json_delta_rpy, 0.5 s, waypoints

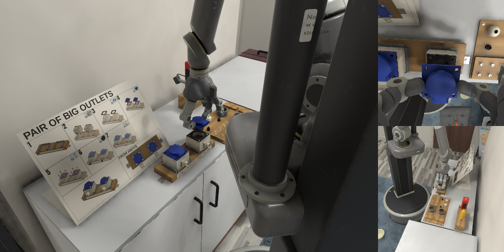R 440 226 137, -1 0 -100, 71 -70 0, 48, tips 0 -37 161, 30 103 173, 0 34 163, -30 95 176. Base. Camera -335 336 674, 81 -8 -58, -10 -99 -1

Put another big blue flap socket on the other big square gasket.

{"arm": {"position": {"x": 0.7, "y": 1.5, "z": -42.9}, "rotation": {"roll": 0.3, "pitch": -0.6, "yaw": -0.5}, "grip": 0.22, "thumb": {"thumb_x": 0.0, "thumb_y": 4.8, "thumb_z": -1.4}, "index": {"index_x": 0.0, "index_y": 5.3, "index_z": -3.7}, "middle": {"middle_x": 0.0, "middle_y": -6.5, "middle_z": -2.4}, "ring": {"ring_x": 0.0, "ring_y": 0.1, "ring_z": -0.1}}, "base": {"forward": 0.1, "left": 0.0, "turn_left": 0.0}}
